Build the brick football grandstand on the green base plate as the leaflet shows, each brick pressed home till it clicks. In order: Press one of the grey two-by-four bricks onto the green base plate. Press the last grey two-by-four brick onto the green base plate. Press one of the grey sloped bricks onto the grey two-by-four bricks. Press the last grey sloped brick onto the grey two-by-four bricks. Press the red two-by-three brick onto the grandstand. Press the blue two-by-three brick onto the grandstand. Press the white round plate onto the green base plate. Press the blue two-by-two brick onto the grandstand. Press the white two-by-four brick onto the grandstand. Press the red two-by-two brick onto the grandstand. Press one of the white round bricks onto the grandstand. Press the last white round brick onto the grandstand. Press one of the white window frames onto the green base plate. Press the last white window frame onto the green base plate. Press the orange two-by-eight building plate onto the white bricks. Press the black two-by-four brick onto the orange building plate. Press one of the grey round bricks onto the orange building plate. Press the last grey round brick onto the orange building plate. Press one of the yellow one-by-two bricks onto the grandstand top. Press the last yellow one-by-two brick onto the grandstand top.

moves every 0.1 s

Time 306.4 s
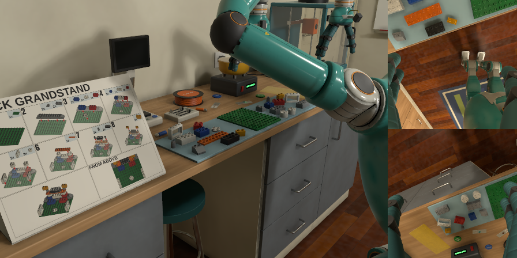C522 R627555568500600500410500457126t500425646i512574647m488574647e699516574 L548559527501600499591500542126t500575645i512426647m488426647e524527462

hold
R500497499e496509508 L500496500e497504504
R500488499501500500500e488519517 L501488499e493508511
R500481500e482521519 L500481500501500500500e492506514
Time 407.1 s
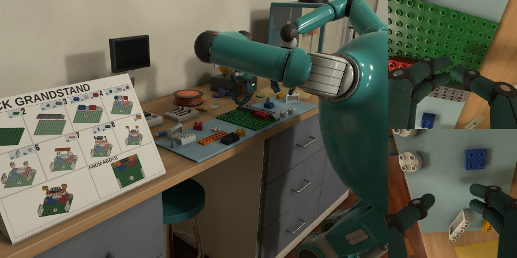C522 R596604616499600500427500569045t500468645i512530646m488530647e663521639 L546609585500600499417501555006t500511643i512488645m488488645e515544518

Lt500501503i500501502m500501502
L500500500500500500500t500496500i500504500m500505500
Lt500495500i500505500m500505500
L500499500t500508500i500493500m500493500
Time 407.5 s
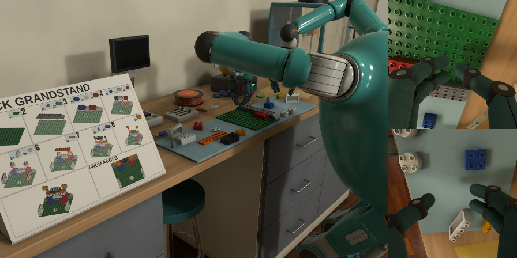C522 R596604616499600500427499569045t500468645i512530646m488530647e663521639 L546609585500600499417501556003t500510645i512489647m488490647e515544519

L500495499t500518500i500483500m500482500
L500490499t500526500i500477500m500474500
L500487500t500520500i500480500m500479500
L500486500
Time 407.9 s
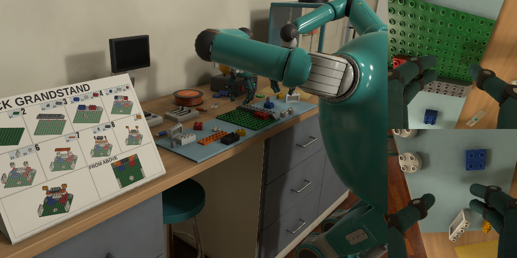C522 R595604616499600500427499569045t500468645i512530646m488530647e663521639 L546605585500600499417500556047t500533646i512470647m488469647e515542518

L500488500
L500491500
hold
hold
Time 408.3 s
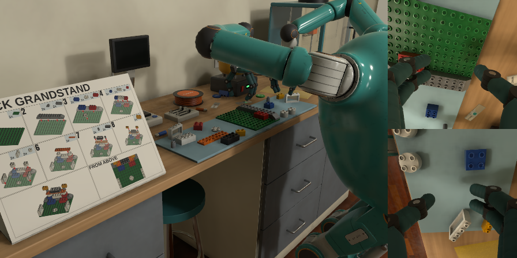C522 R595604616499600500427499569045t500468645i512530646m488530647e663521639 L546601585500600499417501556057t500538646i512464647m488463647e515541518

hold
hold
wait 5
L501491501
L501480502
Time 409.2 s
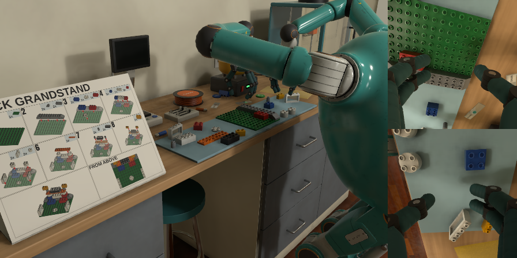C522 R595604616499600500427500569045t500468645i512530646m488530647e663521639 L546599585500600499417501556057t500538646i512464647m488463647e515540518

L502470503501500500500
L503465503
L503469503501500500500
L502478503
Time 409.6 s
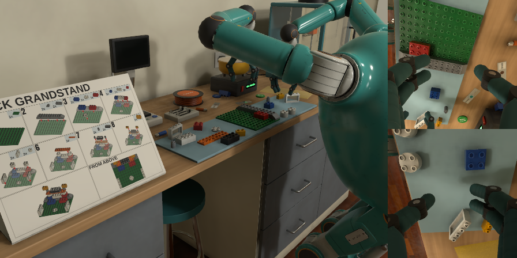C522 R596604616499600500427499569045t500468645i512530646m488530647e663521639 L547586587500600500417500556057t500538646i512464647m488463647e517534519

L501489501
hold
hold
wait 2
R493499505501500501500 L497497495500506500500
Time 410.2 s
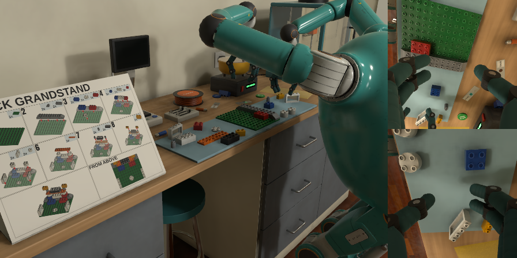C522 R596604616499600500427500569045t500468645i512530646m488530647e663521639 L547584587500600500417500556057t500538646i512464647m488463647e518532519

R484498511503500502500 L493494490500514500500
R473498518505500503500 L487498483500523500500
R465497523507501504500 L483505477500530500500
R459496527509501505500e473498495 L481510474500534500500
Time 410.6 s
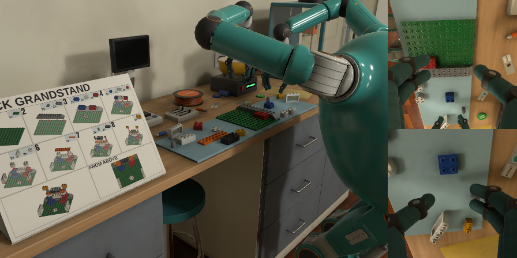C522 R585603623495600507428492569045t500468645i512530646m488531647e656521638 L543583580500600501439500579057t500538646i512464647m488463647e514534512

R456495529509500506500e472498494 L482514474499535500500e487509472
R455495530509500506500e471501494 L482516474499535500500e488509472
R455495530509501506500e472503494 L482516475500535500500e490510471
R455496530510501506500e470506493 L482518474500535500500
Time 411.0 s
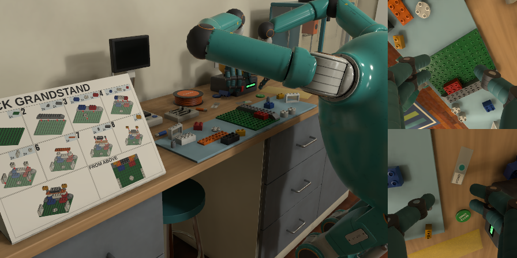C522 R565601636487597519430477567045t500468645i512530646m488531647e643521636 L535590569501600500486500599057t500538646i512464647m488463647e509538499

R455496530510500506500e470507492 L482519474500535501500
R458496527509500506500e473508492 L482521474500535501500
R463496525508500506500e475508492 L482522475499535500500
R472497519506500504500e481507493 L482523476499534500500
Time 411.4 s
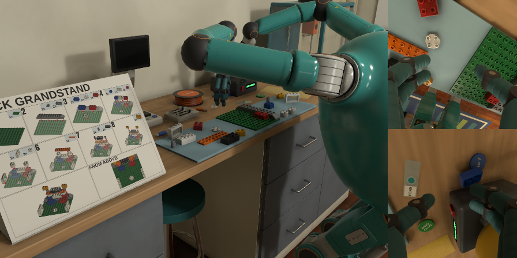C522 R547599648480593532432463564045t500468645i512530646m488531647e631525632 L527599557500600500537500593057t500538646i512464647m488463647e506543486

R482499513504500503500e487506496 L484522477500531500500
R491499506e495502498 L488519482500524500500
L493514489500515501500
L497509495500507501500
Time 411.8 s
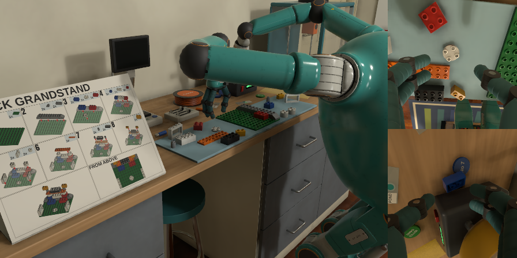C522 R542599651477591535433460563045t500468645i512530646m488531647e628526631 L522607549500600500568500574057t500538646i512464647m488463647e505547477

L499503499500502500500
hold
L500500500
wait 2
B504500500
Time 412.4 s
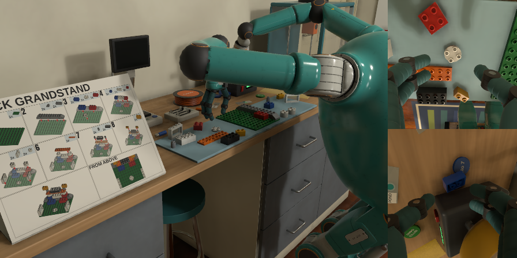C522 R542599651477591535433459562045t500468645i512530646m488531647e628526631 L522608549500600500569500572057t500538646i512464647m488463647e505547476

B516500500
B529500500
B535500500
B529500500
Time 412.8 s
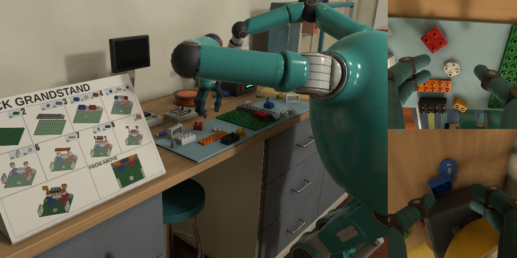C522 R534599658477591535433459562045t500468645i512530646m488531647e620526638 L514608556500600500569500572057t500538646i512464647m488463647e498547483

B514500500
hold
hold
hold
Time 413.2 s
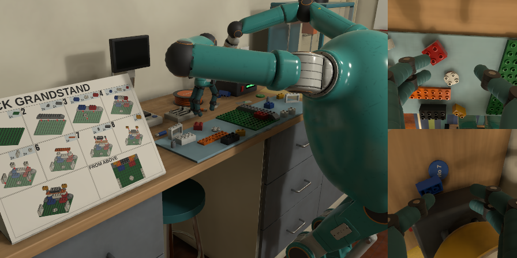C522 R532598660477591535433459562045t500468645i512530646m488531647e618526640 L512607558500600500569500572057t500538646i512464647m488463647e495547486

hold
hold
hold
hold
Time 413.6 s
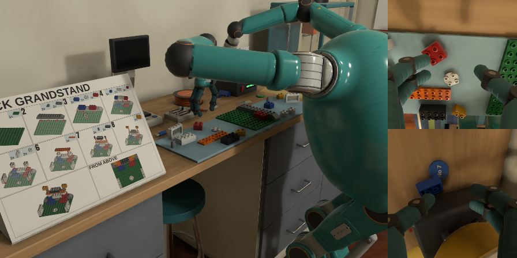C522 R532599661477591535433459562045t500468645i512530646m488531647e618526640 L512608558500600500569500572057t500538646i512464647m488463647e495547486

hold
hold
R501504499498498494500t500493500i500507500m500507500
R503508497497495486500
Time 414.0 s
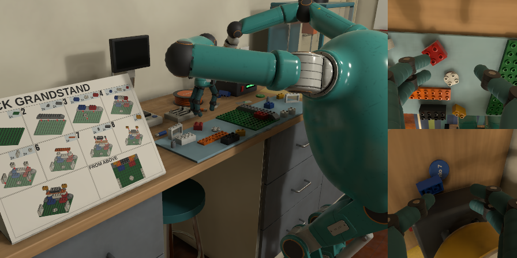C522 R532599661480592534431462562047t500467645i512531646m488532647e617527640 L512608558500600500569500572057t500538646i512464647m488463647e495547486

R503513495496492479500
R504515494495491476500
R503514494496492479500
R503510495498494485500
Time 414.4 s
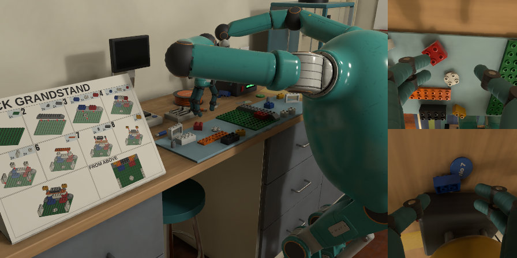C522 R534605658506596527417490554058t500462645i512537646m488537646e604535633 L512608558500600500569500572057t500538646i512464647m488463647e495547486

R502505497499497491500
R501501499500499497500
hold
R500500501
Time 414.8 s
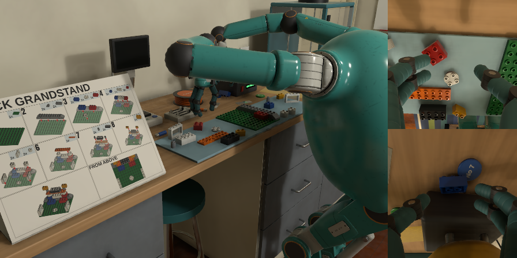C522 R535607657512596527415497552058t500461645i512537646m488537646e601537631 L512608559500600500569500572057t500538646i512464647m488463647e495547486

hold
hold
hold
R501509503
R502518506501501500500
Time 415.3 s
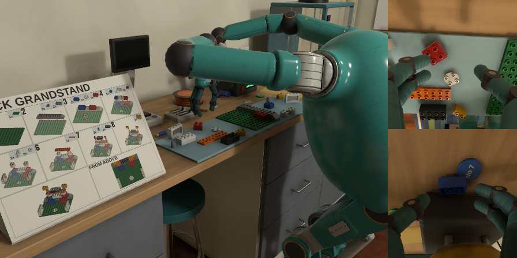C522 R535609658512595527415496552058t500461645i512537646m488537646e601538631 L512608558500600500569500572057t500538646i512464647m488463647e495547486

R503522506
R502520506
R502517505e498506500
R502513503e500503500
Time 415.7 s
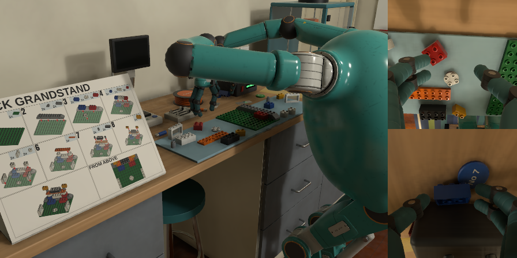C522 R536617661513595528415496553058t500461645i512537646m488537646e600542632 L512608559500600500569500572057t500538646i512464647m488463647e495547486

R501508502
R501507502
hold
hold
hold
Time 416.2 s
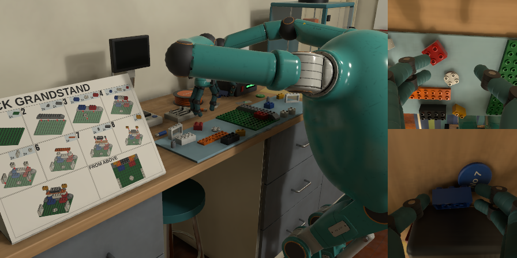C522 R537619661512595528415496553058t500461645i512537646m488537646e600543632 L512608558500600500569500572057t500538646i512464647m488463647e495547486

Rt500504500i500496500m500496500
Rt500505500m500495500
Rt500505500i500495500m500495500
Rt500505500i500495500m500495500
Rt500505500m500495500
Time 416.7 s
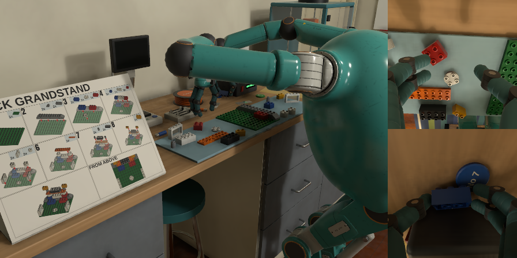C522 R536619661512595528415496553049t500467645i512534646m488532647e600543632 L512608558500600500569500572057t500538646i512464647m488463647e495547486

Rt500505500i500496500m500495500
Rt500500501i500496501m500499500
Rt500499500i500496501
hold
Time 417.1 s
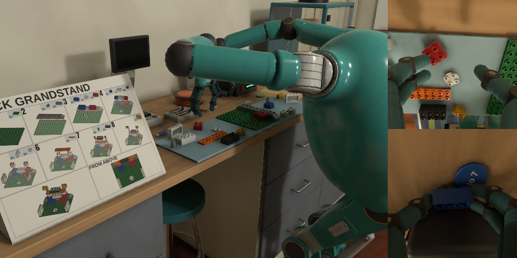C522 R536619661512595528415496553046t500468646i512531647m488531647e600543632 L512608558500600500569500572057t500538646i512464647m488463647e495547486

Ri500495500
Ri500495500
Rt500502500i500499500m500499500
Rt500508498i500496499m500495499
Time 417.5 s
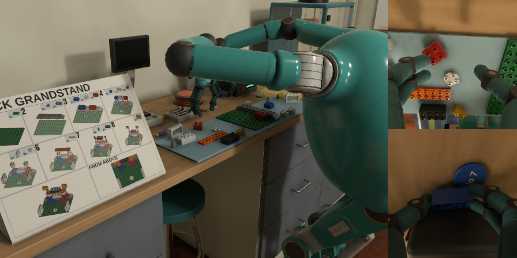C522 R536619661512595528415495553046t500467646i512529647m488530647e600543632 L512608558500600500569500572057t500538646i512464647m488463647e495547486

Rt500514497i500491498m500490498
Rt500517495i500488497m500488497
Rt500515496i500487497
Rt500515496m500487497
Ri500487497
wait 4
R500494498
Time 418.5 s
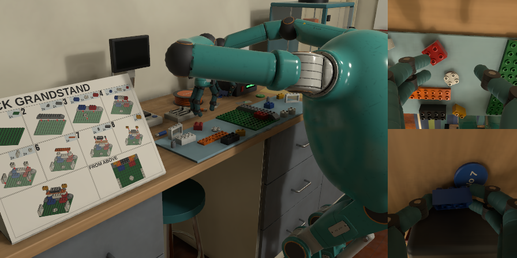C522 R537619661512595528415496553042t500470645i512529646m488529646e600543632 L512608558500600500569500572057t500538646i512464647m488463647e495547486

R499487497
R497480495
R498478493
R501478490
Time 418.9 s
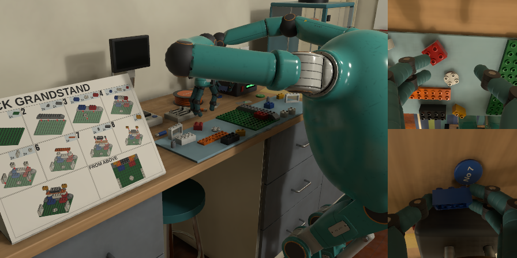C522 R536612659512595528415496553042t500470645i512529646m488529646e601539632 L512608558500600500569500572057t500538646i512464647m488463647e495547486

R505481486
R510484481
R514489478e514479504
R513493481
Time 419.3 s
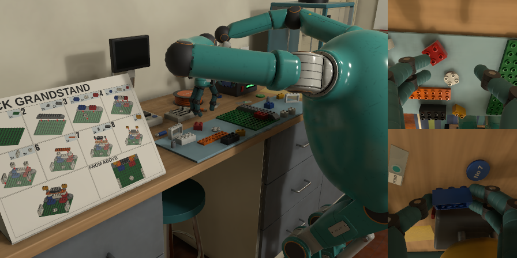C522 R540605652512595528415496552042t500470645i512529646m488529646e606531633 L512608559500600500569500572057t500538646i512464647m488463647e495547486

R510495485
R505497492
hold
hold
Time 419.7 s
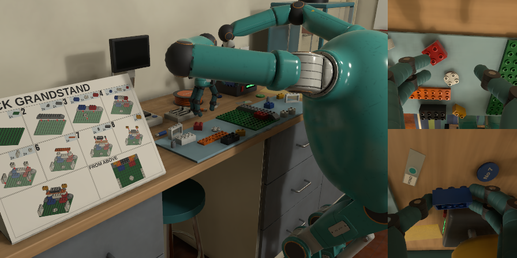C522 R543604648512595528415496553042t500470645i512529646m488529646e608528634 L512608558500600500569500572057t500538646i512464647m488463647e495547486

hold
B499500500
B490500500
B476500500
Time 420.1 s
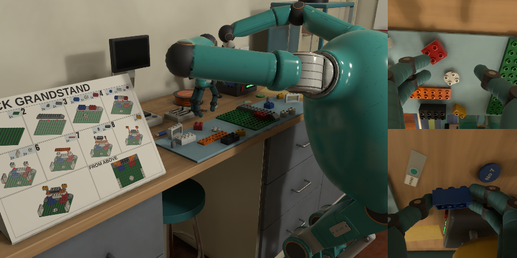C522 R544604647513595527415497553042t500470645i512529646m488529646e609528633 L513608557501600500569500572057t500538646i512464647m488463647e496547485

B466500500
B467500500
B479500500
hold
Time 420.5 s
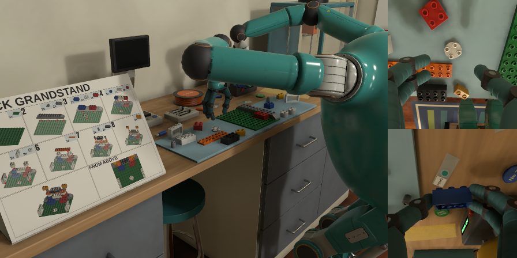C522 R554603637512595528415495553042t500470645i512529646m488529646e618528624 L523607548500600501569500572057t500538646i512464647m488463647e506547476

hold
hold
hold
hold
